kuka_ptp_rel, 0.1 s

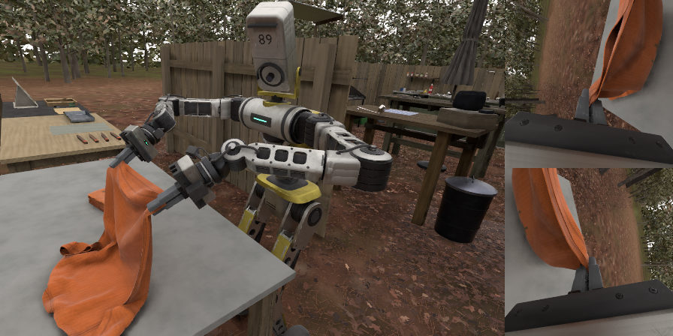R joints 89 37 -91 106 36 -56 -13, 589 -63 1047, 81 29 -50, 52 2 85, 3. L joints 85 64 -86 114 44 -46 -27, 574 234 1047, 84 -21 -51, -52 -3 -85, 3. Torso joints 408. Base. Camera 733 772 1347, -57 -74 -35, -80 60 6

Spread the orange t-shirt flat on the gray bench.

R: PTP_REL {A1 -1.43, A2 0.92, A3 -0.32, A4 2.64, A5 -1.55, A6 -1.15, A7 1.64}
R: GRIP(0.0)
L: PTP_REL {A1 -1.69, A2 1.40, A3 -0.33, A4 2.71, A5 -2.56, A6 -0.54, A7 1.87}
L: GRIP(0.4)
